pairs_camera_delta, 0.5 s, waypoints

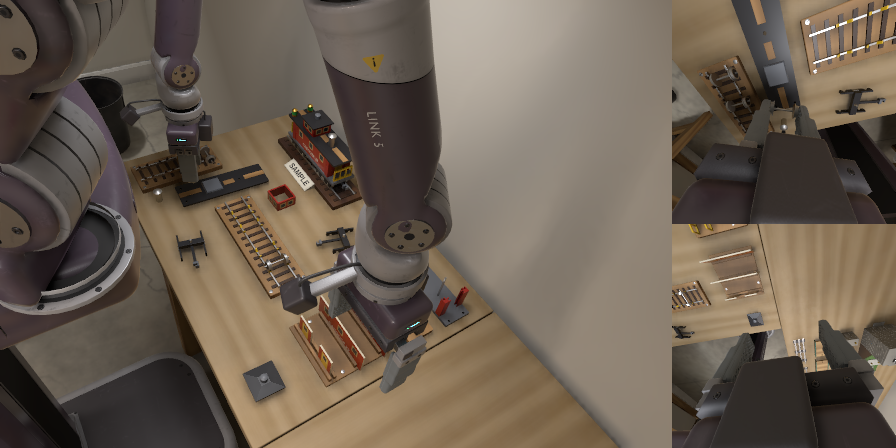R 34 131 568, -10 66 74, 53 67 -52, 94. L -277 -109 975, -10 65 75, 7 76 -65, 38. Base. Camera 1563, 10 -66 -75

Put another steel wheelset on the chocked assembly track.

R: position x=+0 y=+0 z=+0 rotation rx=+0.1 ry=+0.0 rz=+0.0 | L: position x=+94 y=+71 z=-50 rotation rx=-4.2 ry=+24.8 rz=+27.6 grip=-10 | base forward=+0 left=+0 turn_left=+0.0
